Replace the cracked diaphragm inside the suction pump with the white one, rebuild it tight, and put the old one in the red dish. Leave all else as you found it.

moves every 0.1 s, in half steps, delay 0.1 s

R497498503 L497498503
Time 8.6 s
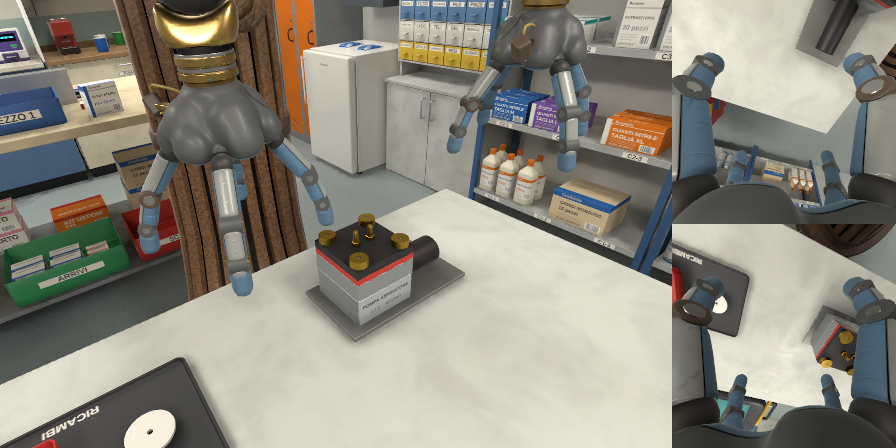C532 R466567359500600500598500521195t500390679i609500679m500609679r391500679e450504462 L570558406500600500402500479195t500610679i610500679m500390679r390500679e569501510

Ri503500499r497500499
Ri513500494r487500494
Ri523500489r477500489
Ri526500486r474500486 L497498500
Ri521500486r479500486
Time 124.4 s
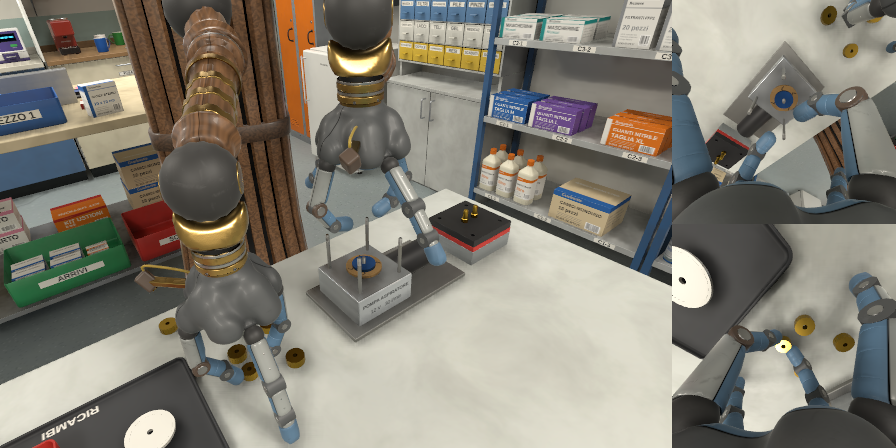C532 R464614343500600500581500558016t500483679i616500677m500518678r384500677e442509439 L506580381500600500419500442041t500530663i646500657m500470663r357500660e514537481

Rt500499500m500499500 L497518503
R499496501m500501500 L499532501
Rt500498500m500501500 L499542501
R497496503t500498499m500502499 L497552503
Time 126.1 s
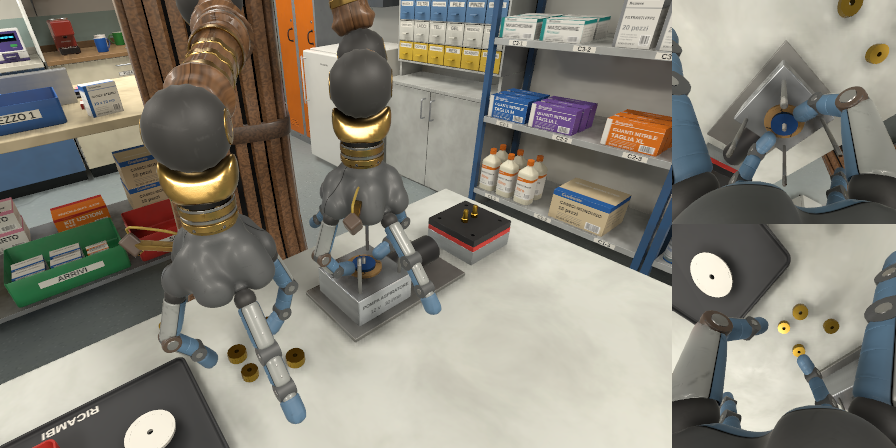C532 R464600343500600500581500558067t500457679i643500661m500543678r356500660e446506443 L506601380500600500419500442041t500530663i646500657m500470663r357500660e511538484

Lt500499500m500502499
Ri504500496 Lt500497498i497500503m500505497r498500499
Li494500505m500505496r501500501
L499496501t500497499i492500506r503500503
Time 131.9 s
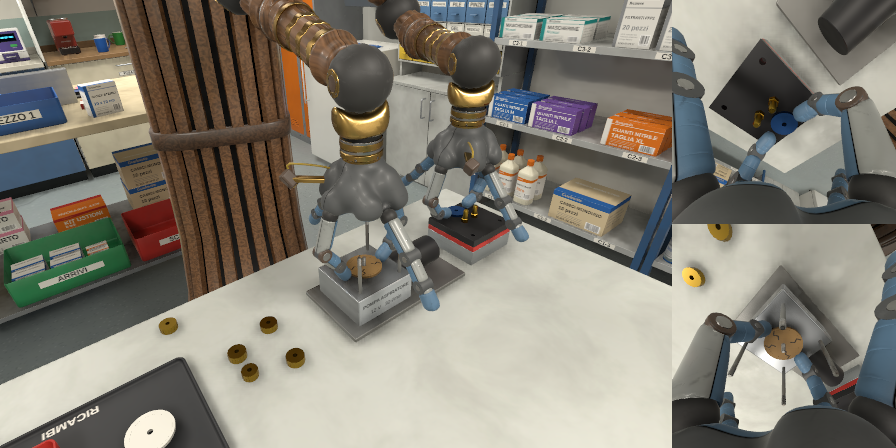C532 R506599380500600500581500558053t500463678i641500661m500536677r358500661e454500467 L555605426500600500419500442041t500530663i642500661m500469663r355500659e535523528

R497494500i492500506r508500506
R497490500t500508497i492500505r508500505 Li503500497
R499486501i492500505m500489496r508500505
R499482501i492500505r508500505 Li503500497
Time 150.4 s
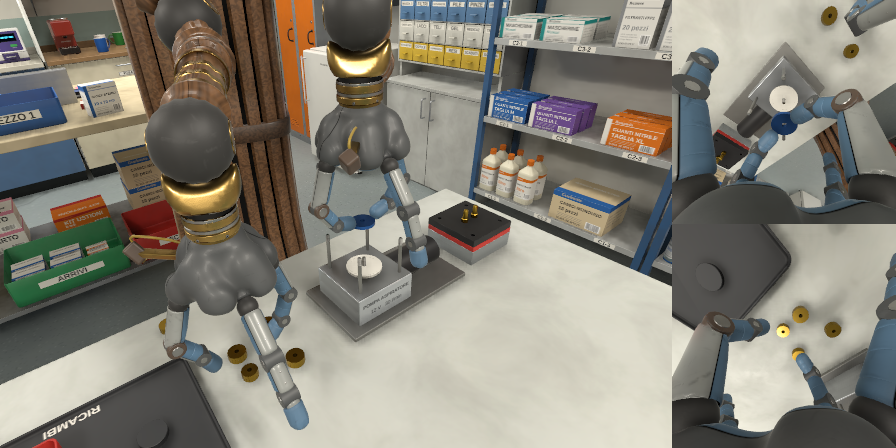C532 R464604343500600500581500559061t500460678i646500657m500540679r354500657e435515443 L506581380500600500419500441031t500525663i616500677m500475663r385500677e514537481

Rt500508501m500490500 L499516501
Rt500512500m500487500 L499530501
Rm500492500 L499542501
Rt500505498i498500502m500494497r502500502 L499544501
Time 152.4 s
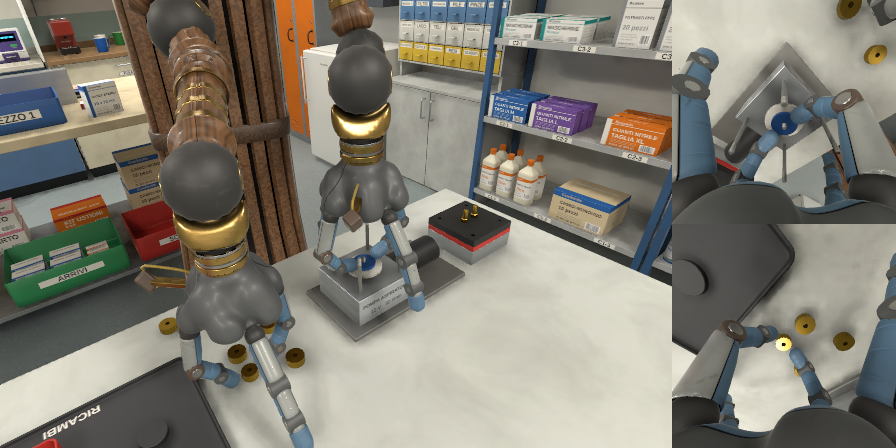C532 R464614343500600500581500559031t500475679i646500657m500525679r354500657e433516439 L506600380500600500419500441031t500525663i616500677m500475663r385500677e510538484

Rm500501500
hold
Rt500502500m500498500 Lt500496498m500507495
Rt500508500m500492500 Lt500499500m500502499
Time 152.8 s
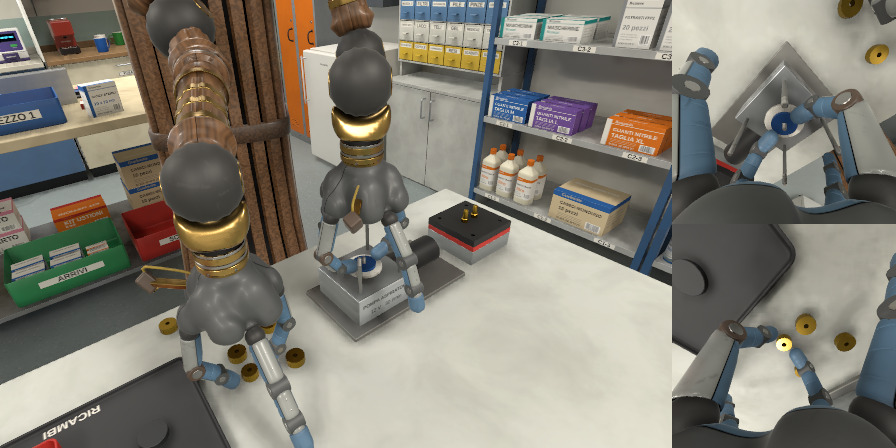C532 R464614343500600500581500559030t500475678i646500657m500525678r354500657e433516439 L506600380500600500419500441031t500525663i616500677m500475663r385500677e510538484

Rt500503500m500499500 Lt500501500m500499500
Rt500505498i497500503m500493497r504500503 Lm500498500
Rt500508496i493500506m500487494r507500506 Lt500502499m500497500
Rt500509496i492500506m500485493r508500506 Lt500503500i512500494m500497500r487500494
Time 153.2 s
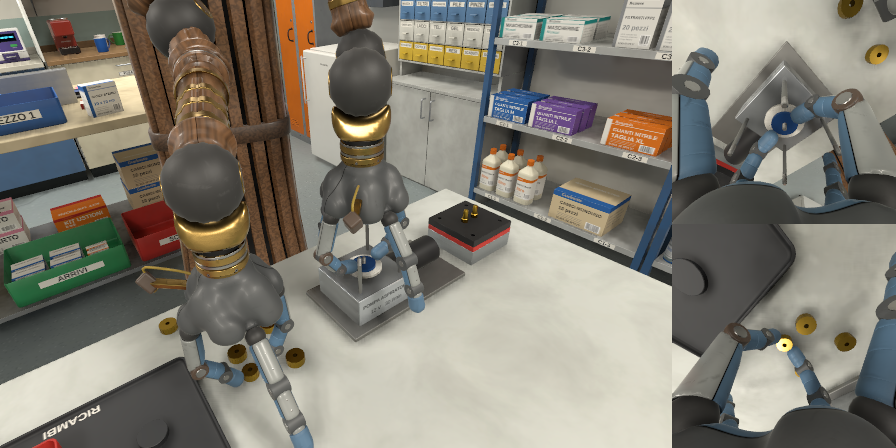C532 R464615343500600500581500559017t500481677i643500660m500518677r357500660e433516439 L506600380500600500419500441034t500527663i616500677m500473662r385500677e510538484

Ri492500506m500488494r508500506 Li520500489r480500489
Rt500508496i492500506r508500506 Li520500488r477500486
R497498503i492500505r508500505 L499498501i516500489r484500489
R497494503i492500505r508500505 L499494501i511500491r488500491
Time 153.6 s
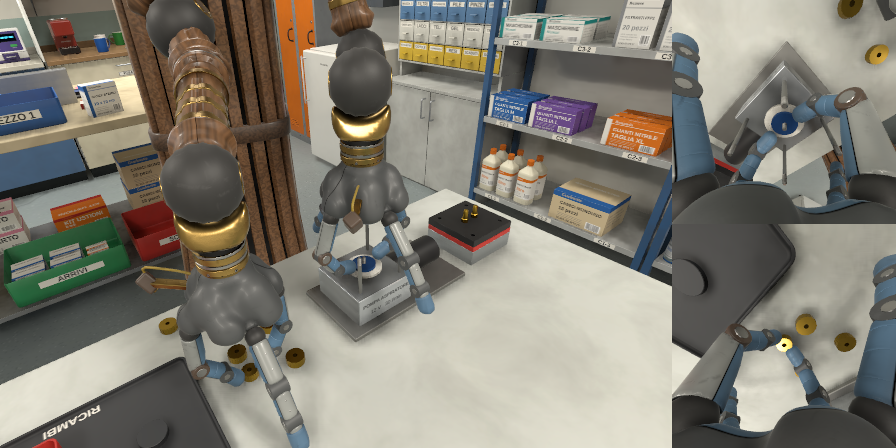C532 R464615343500600500581500559016t500482678i633500667m500518677r367500668e433516439 L506600380500600500419500441038t500529663i638500665m500471663r361500664e510538484

R497486503i492500505r508500505 L497488503i508500494r493500494
R499478501i492500505r508500505 L497480503m500499500
R497474500i492500505r509500505 L497472503
R499482501i491500504r509500504 L497456503i501500499r499500499e509498489
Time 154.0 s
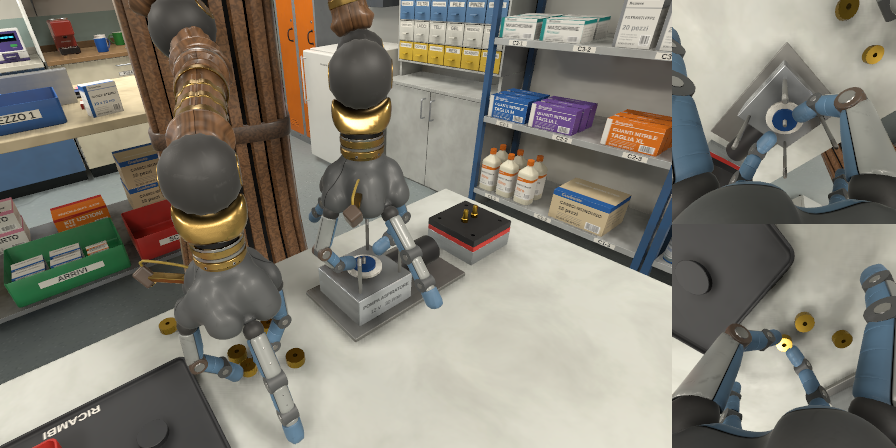C532 R464611343500600500581500559016t500482678i623500673m500518677r377500673e434516440 L506596380500600500419500441038t500529663i645500658m500471663r355500658e510538484

R499490501i492500504r507500504 L497440503e513496485
R499482501 L501436504e516494485
R500468503 L508440509e522492488
R507460510 L529458525e549486509
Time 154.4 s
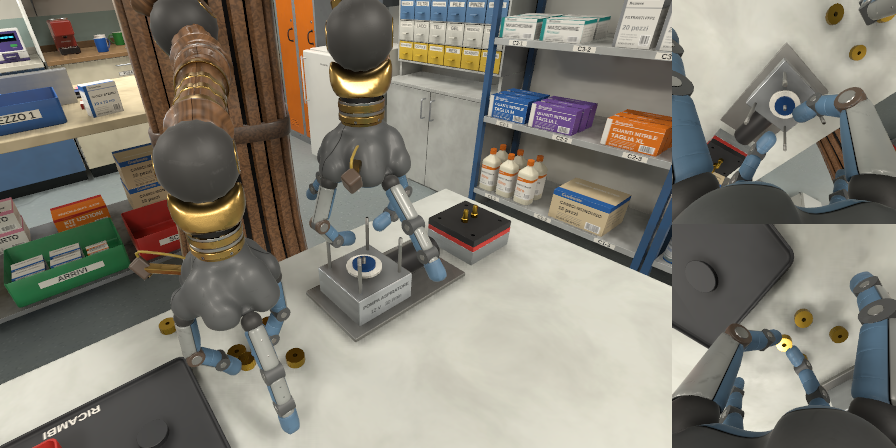C532 R464608343500600500581500559016t500482678i616500677m500518677r383500677e434516441 L507585380500600500419500441039t500529663i646500658m500471663r354500658e512538482

R515460519 L551478543e584476532
R527452529 L570490555e584472547
R539440537 L578496561e561478555
R548432543e531480531 L578498561e543480558
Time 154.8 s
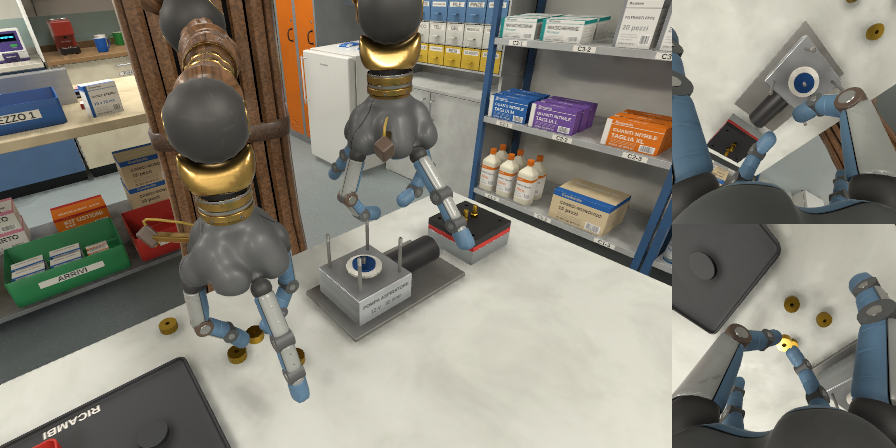C532 R469598347500600500581500559016t500482678i616500677m500518677r384500677e436515446 L519580389501600499419500442039t500529663i646500658m500471663r354500658e526534489

R548430546e531478531 L578498561e536480557
R548430546e530478530 L577498563e533478557
R549430547e529478528 L577500560e530478556
R556440552e527478529 L577498560e527478554
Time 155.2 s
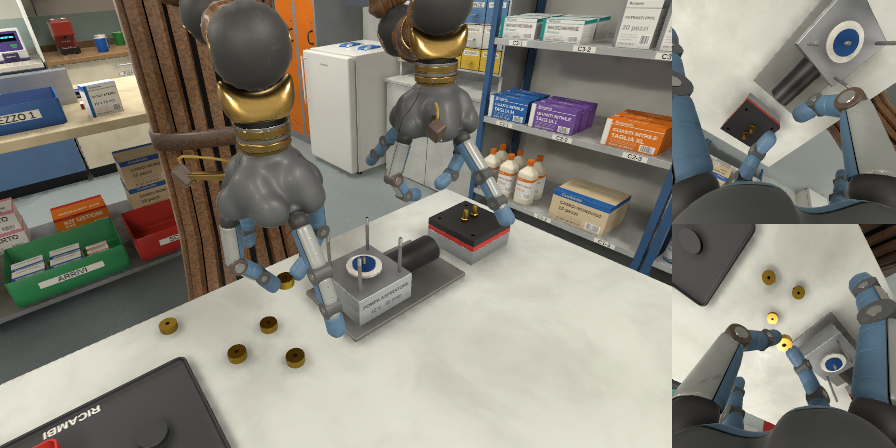C532 R481581358500600499581500559016t500482678i616500677m500518677r384500677e443511456 L538580404500600499419500442039t500529663i646500658m500471663r354500658e536528507

R561454558e526478531 L578498561e526476552
R565470562e523480531 L573498555e522478548
R570486564e519480529 L562498549e517480539
R563496559e516482523 L547498539e513484529
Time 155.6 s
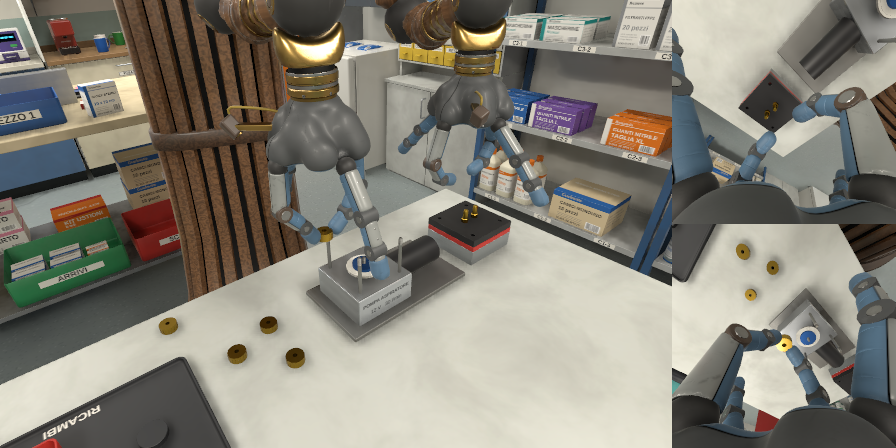C532 R494574370500600500581500559016t500482678i616500677m500518677r384500677e447508463 L553580415500600500419500442039t500529663i646500658m500471663r354500658e540524516

R552498547e513484518 L533498527e511488517
R537500537 L518498516
R523498525
R511498515 L499498501
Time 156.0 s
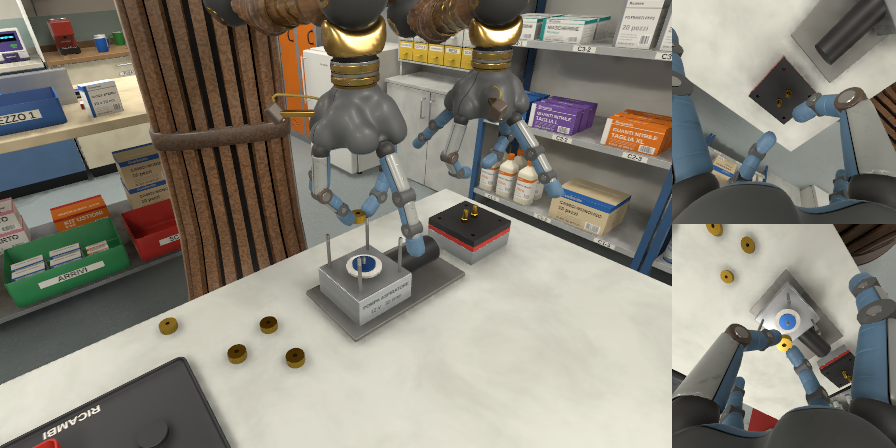C532 R505574380500600500581500559016t500482678i616500677m500518677r384500677e449505468 L560580420500600500419500441039t500529663i646500658m500471663r354500658e541521522

R504498507
R500498503
L497498503
hold
R497504503
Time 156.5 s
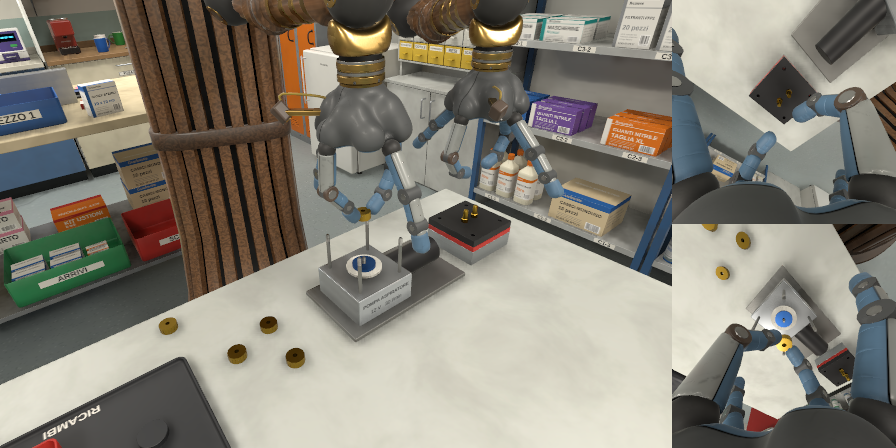C532 R506574380500600500581500559016t500482678i616500677m500518677r384500677e450505468 L560580420500600500419500441039t500529663i646500658m500471663r354500658e541521522

R499512501
R497526500
R497538500
R497550500e495506488
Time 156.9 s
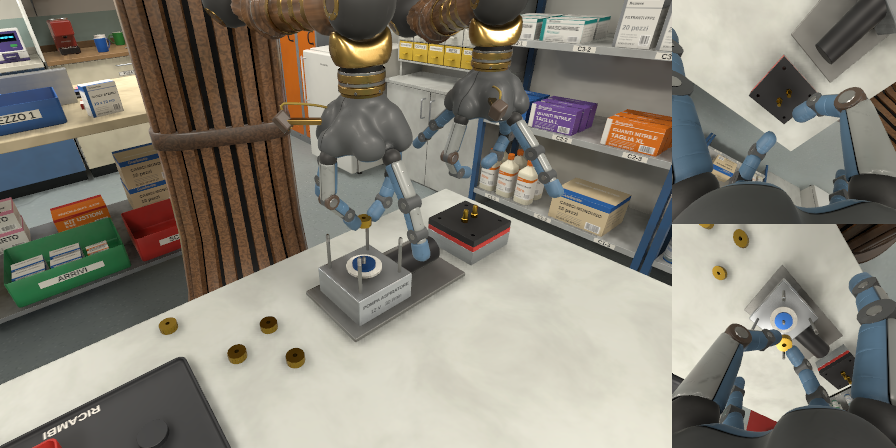C532 R507580380500600500581500559016t500482678i616500677m500518677r384500677e448506467 L560580420500600500419500441039t500529663i646500658m500471663r354500658e541521522

R497558500e496506487
R497554503e493506487
R497544503
R499530501
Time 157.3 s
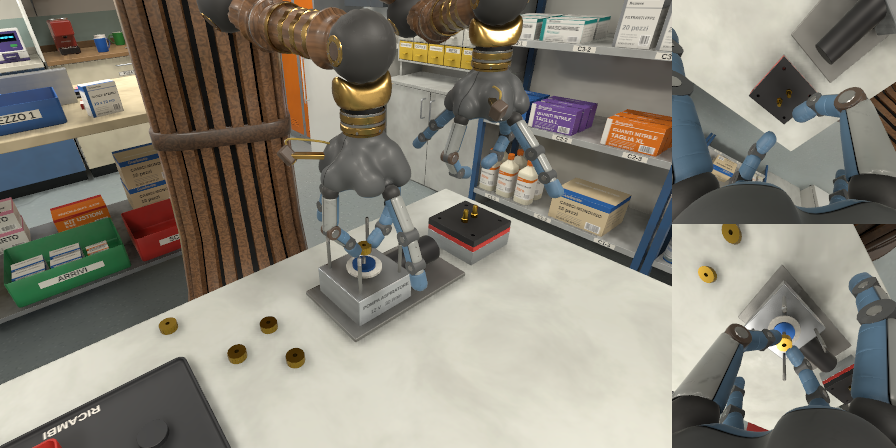C532 R506592380500600500581500559016t500482678i616500677m500518677r384500677e447508465 L560580420500600500419500441039t500529663i646500658m500471663r354500658e541521522

R497518503
R499506501
R499502501
Rm499490495r500500499
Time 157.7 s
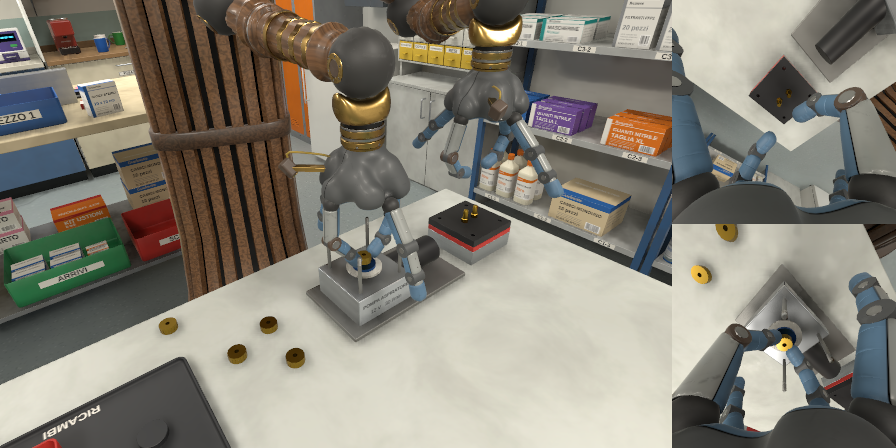C532 R506595380500600500581500559016t500482678i616500677m501517677r384500677e446509464 L559580420500600500419500441039t500529663i646500658m500471663r354500658e541521522

hold
hold
Lt500504504i498500502m500496504r502500502
Lt500523514i489500508m500477514r511500508
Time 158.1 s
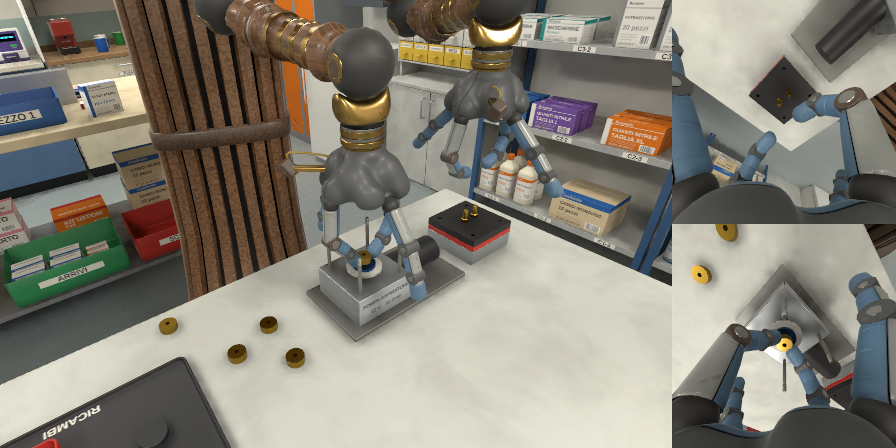C532 R506595380500600500581500559016t500482678i616500677m501517677r384500677e446509464 L560580420500600500419500441039t500529663i646500658m500470663r354500658e541521522

Lt500551519i476500516m500455518r524500516
Lt500562513i469500518m500437513r531500518
Lt500550502i475500513m500443503r525500513
Lt500532496m500462497
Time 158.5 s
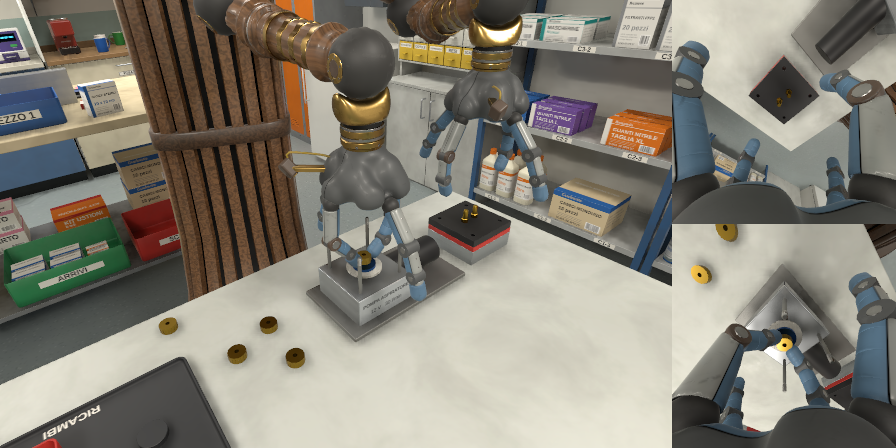C532 R506595380500600500581500559016t500482678i616500677m501517677r384500677e446509464 L560580420500600500419500441167t500594682i616500676m500407682r384500677e541521522

Lr506500502
Lm500494498
hold
hold
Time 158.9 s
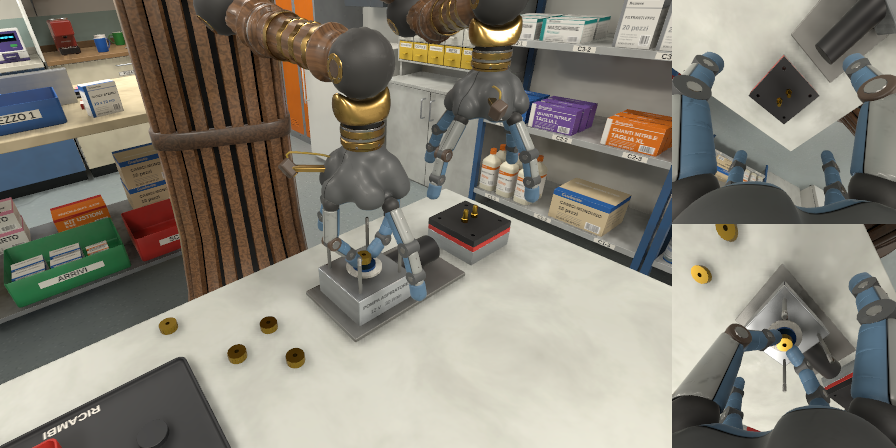C532 R506595380500600500581500559016t500482678i616500677m501517677r384500677e446509464 L560580420500600500419500441195t500609679i610500679m500390679r390500679e541521522

Rt500506497m499493497 Lt500492500i496500500m500504500r504500500
R499502501t500501499m500498499 Lt500487500i490500500m500510500r510500500
Rt500499500m500501500 Li488500500m500512500r512500500
R497500503t500499500m500502500 Lt500492500i489500500m500511500r511500500
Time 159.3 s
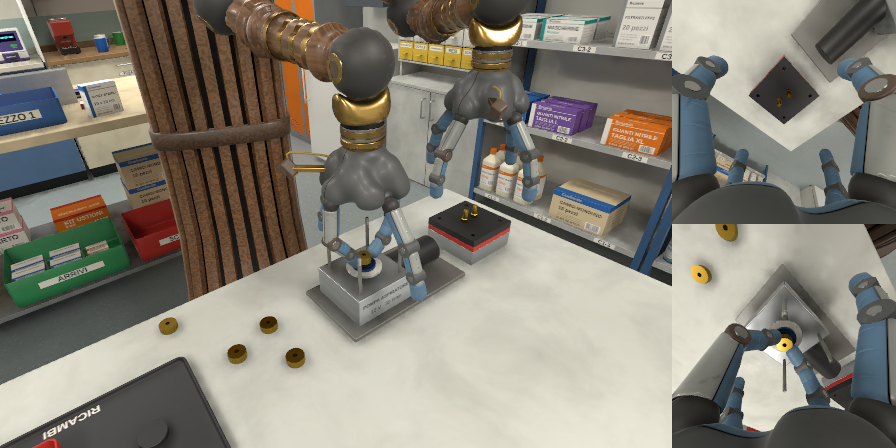C532 R507595380500600500581500559018t500480678i616500677m501518677r384500677e446509464 L560580420500600500419500441178t500598679i601500679m500400679r400500679e541521522

R497496503t500499500 Lt500495500i489500500m500511500r511500500
R493494504 Lt500496500i489500500m500511500r511500500
R473492514 Lt500496500i489500500m500511500r511500500
R458490517 Lt500494500i489500500m500511500r511500500
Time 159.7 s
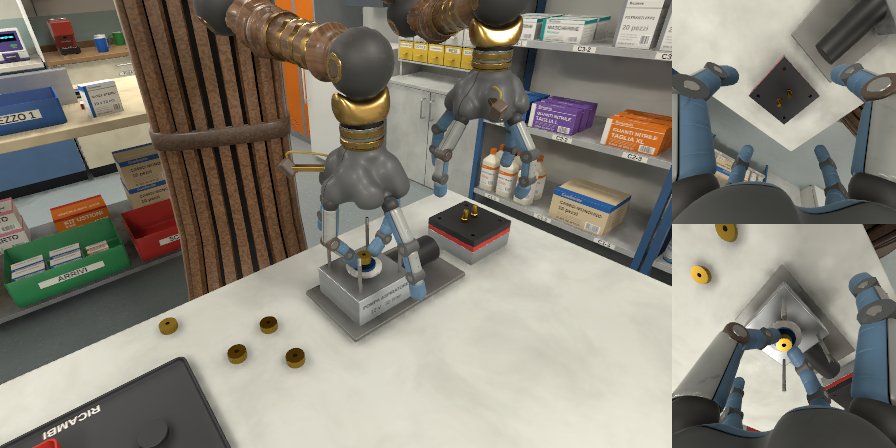C532 R506594381500600500581500559021t500479678i616500677m501520677r384500677e446509465 L560580420500600500419500441161t500592679i589500679m500412679r412500679e541521522

R484494477m500498499 Lt500492500i489500500m500511500r512500500
R525498439e540460428 Lt500492500i489500500m500511500r511500500
R551498458i504500498m496498499r496500498 Lt500492500i495500500m500505500r505500500
R554500505m485494499 Lt500491500i496500500m500504500r503500500
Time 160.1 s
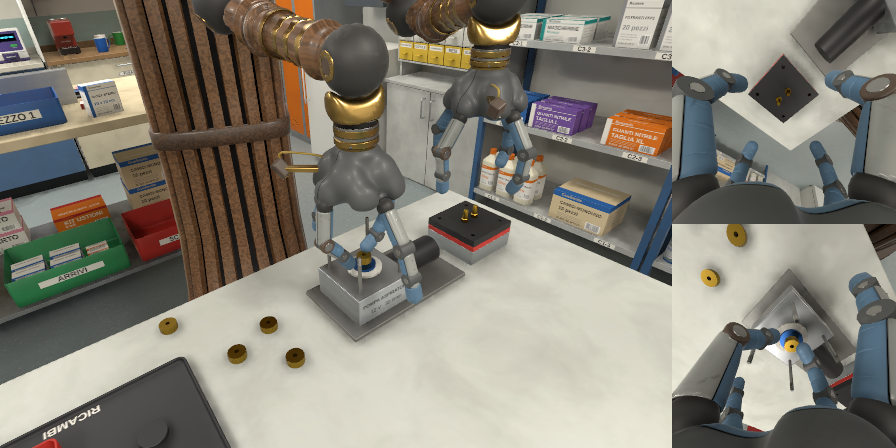C532 R506593376500600501581499559026t500479678i616500677m512525678r384500676e446508462 L559580420500600500419500441139t500583679i576500679m500425679r425500679e541521522

R513504561t500499500i510500495m493497499r491500496 Lt500491500
R471496584t500498501i516500491m498501501r486500492e468536584 Lt500501500i494500500m500506500r506500500
R440498553i516500490r485500491e467534555 Lt500502500i499500500m500501500r501500500
R445498496t500508497i512500492m501502501r487500492e484516504 Lt500498500
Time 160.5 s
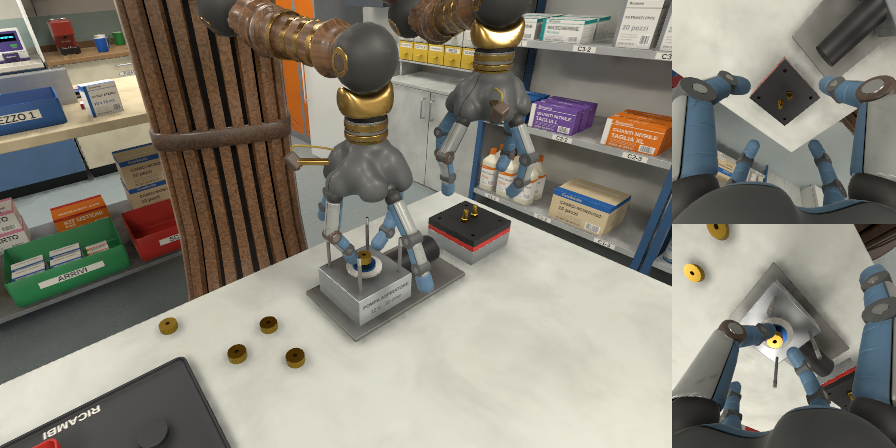C532 R505593386500600499581500559026t500475680i631500669m500521678r370500669e443512471 L559580419500600500419500442129t500578679i571500679m500429679r429500679e541521522

R483500437i509500493m501502501r490500494e517484441 Lt500494500i495500500m500505500r504500500
R528502415t500500499i508500494r491500494e541458408 Lt500499500i501500500m500499500r499500500
R554500456t500499500i507500495r494500495e539458437 Lt500499500i499500500m500501500r501500500
R549502509m492494498 Li503500500m500497500r497500500
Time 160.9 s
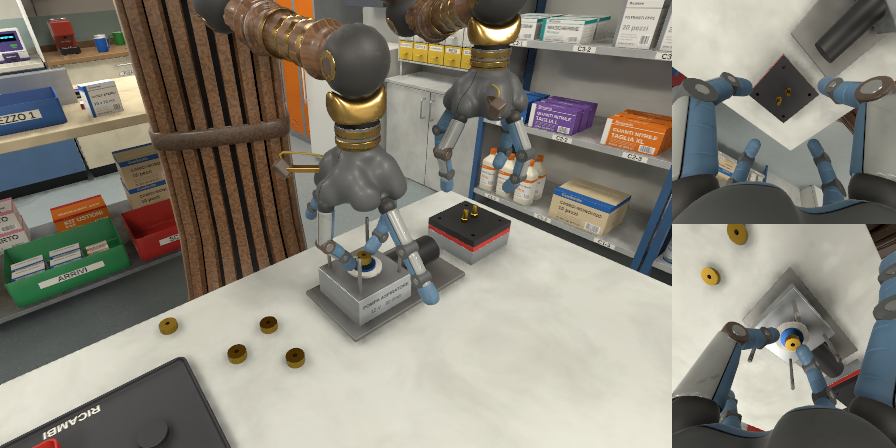C532 R506593375500600501581500559031t500478678i641500662m507528681r358500661e447508461 L560580420500600500419500441124t500574679i570500679m500430679r430500679e541521522

R511498568i502500498m496497499r496500496
R468492589i501500499m498499500
R440496550e465532554
R447498492t500509497r497500497e486512502
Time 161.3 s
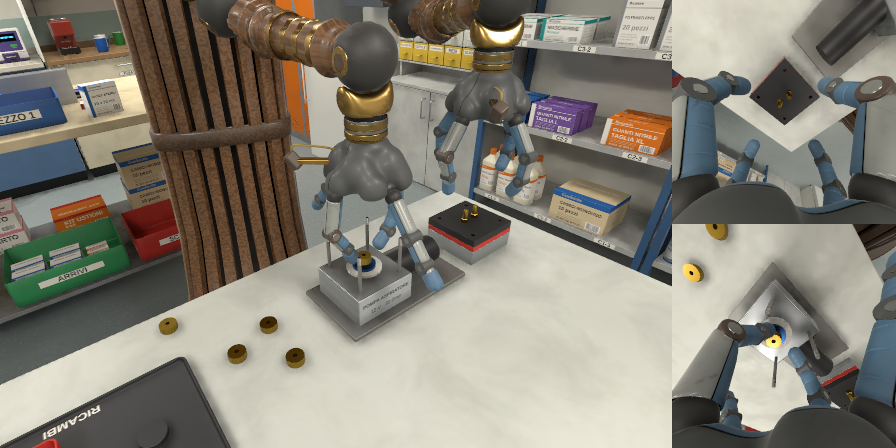C532 R506593386500600500581500559031t500473680i644500659m500523679r358500661e445510468 L560580419500600500419500442126t500573679i572500679m500428679r428500679e541521522

R481502436t500503499i501500499e518482443
R526504416t500501500r497500497e541460411
R553500457t500499500r497500497e538460438
R549500512m491493497r497500497e520480490
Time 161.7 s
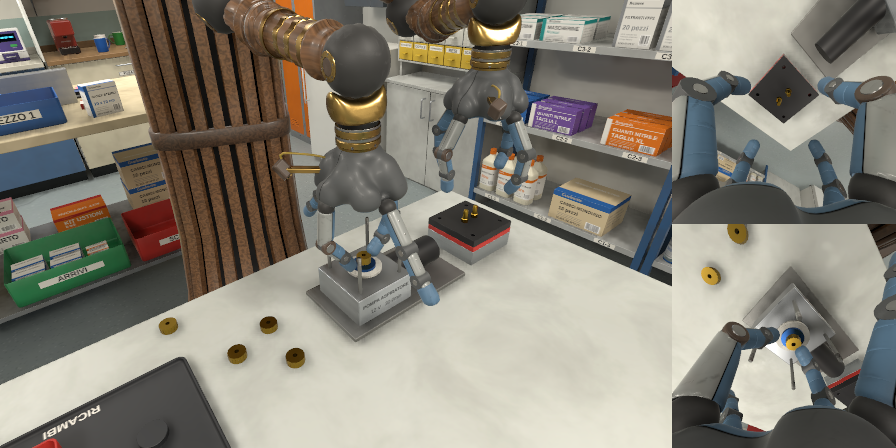C532 R508594374500600501581500559028t500477679i646500658m501526680r360500663e448506458 L560581420500600500419500441126t500573679i572500679m500428679r427500679e541521522

R513496570r494500495e492512553
R468492589r493500494e467536585
R439498548r492500493e464536552
R445502493t500509497m500501501r497500497e482518501
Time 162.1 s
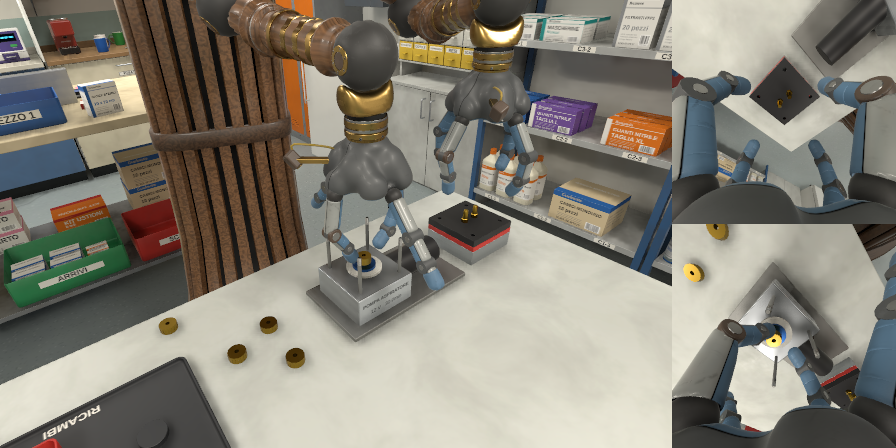C532 R505593386500600499581500559028t500475679i646500658m500522678r355500658e443512471 L559580420500600500419500442126t500573679i572500679m500428679r427500679e541521522

R481502436t500503500e517484441
R528502415t500501500e541458411
R553500457t500499500
R548502513m492493498
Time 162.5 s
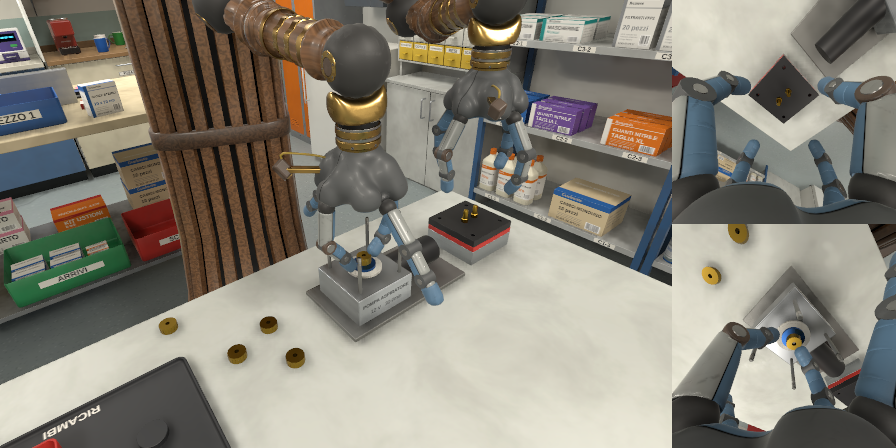C532 R508594374500600501581500559029t500477679i646500658m501526680r354500658e448506458 L560581419500600500419500441126t500573679i572500679m500428679r427500679e541521522

R511496571
R468494589m500499499e467536585
R440498550e468532554
R447502492t500508497
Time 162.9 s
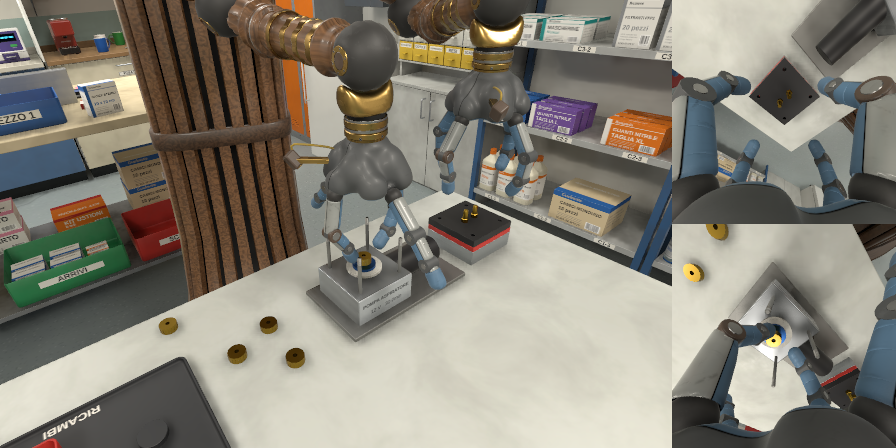C532 R506593386500600499581500559030t500473680i646500658m500523679r354500657e445510468 L559580419500600500419500442126t500573679i572500679m500428679r427500679e541521522

R482502433
R526502416t500501500
R551500458
R548502513m492494499e523476490
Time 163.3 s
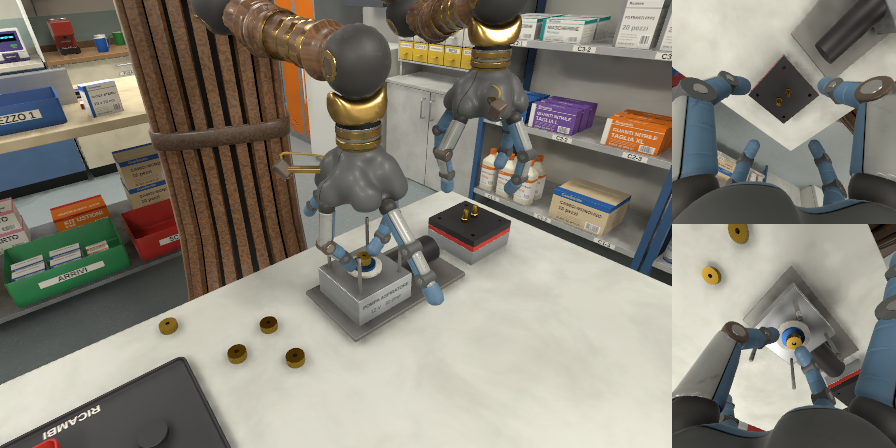C532 R508594374500600501581500559028t500477679i646500658m502525679r354500657e448507458 L560581419500600500419500441126t500573679i572500679m500428679r427500679e541521522

R514496571e496508555
R468494589e468534586
R439498548
R445504493t500508497
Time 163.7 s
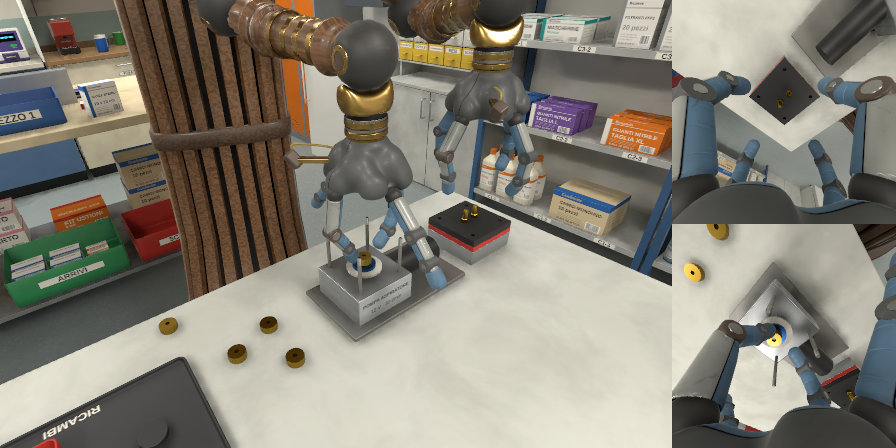C532 R505593386500600499581500559028t500475679i646500658m500523679r354500657e443512471 L559580420500600500419500442126t500573679i572500679m500428679r427500679e541521522

R481504436t500502499
R526502416
R553498457t500499500e542456439
R548500513m493493497e524474491
